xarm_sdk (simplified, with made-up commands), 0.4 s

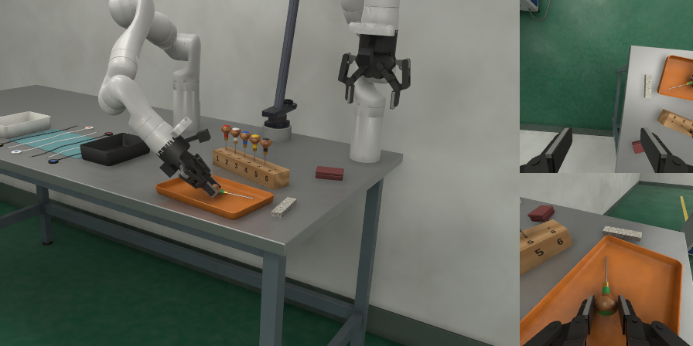R 590 90 31, -25 69 -68, 94 34 0, 32. L 543 457 283, 0 0 -100, 0 -100 0, 85. Camera 1684 750 512, -85 -41 -33, -44 90 4
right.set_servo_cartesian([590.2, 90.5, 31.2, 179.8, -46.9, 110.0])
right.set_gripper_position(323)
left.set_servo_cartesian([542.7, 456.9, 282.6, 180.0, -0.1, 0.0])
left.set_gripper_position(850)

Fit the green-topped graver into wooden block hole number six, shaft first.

right.set_servo_cartesian([590.1, 90.5, 38.2, 179.7, -46.8, 110.0])
right.set_gripper_position(5)
